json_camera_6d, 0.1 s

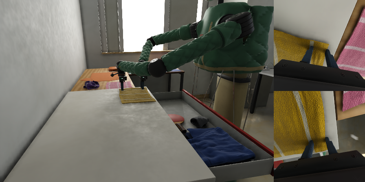R 49 -35 1524, 1 95 31, -15 -31 94, 40. L -134 -24 1501, 2 95 31, -15 -31 94, 40. Base. Camera 1285, -2 -95 -32
{"right": {"position": [0.049, -0.035, 1.524], "rotation": [-0.988, 0.060, -0.140, -0.152, -0.308, 0.939], "gripper": 0.040}, "left": {"position": [-0.134, -0.024, 1.501], "rotation": [-0.988, 0.064, -0.140, -0.153, -0.307, 0.939], "gripper": 0.040}, "base": [0.000, 0.000, 0.000]}

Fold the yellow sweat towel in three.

{"right": {"position": [0.050, -0.032, 1.524], "rotation": [-0.988, 0.060, -0.140, -0.152, -0.307, 0.940], "gripper": 0.034}, "left": {"position": [-0.134, -0.021, 1.502], "rotation": [-0.988, 0.066, -0.140, -0.153, -0.305, 0.940], "gripper": 0.034}, "base": [0.000, 0.000, 0.000]}
